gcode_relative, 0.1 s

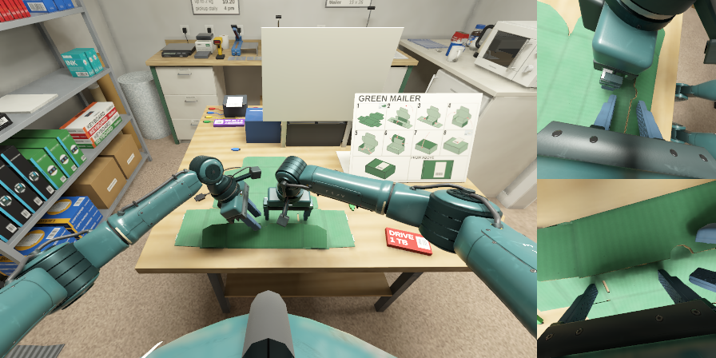R 534 -54 16, 18 0 -98, 1 100 0, 105. L 494 35 51, -1 -51 -86, -100 0 2, 36. Base. Head 0 43. Camera 108 0 561, 73 0 -68, 0 -100 0

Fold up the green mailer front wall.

T1 G91 G1 X0.0 Y0.0 Z0.0 A0.0 B0.0 C0.0 S105.3
T2 G91 G1 X1.6 Y-0.2 Z-5.3 A0.0 B0.0 C0.0 S33.6
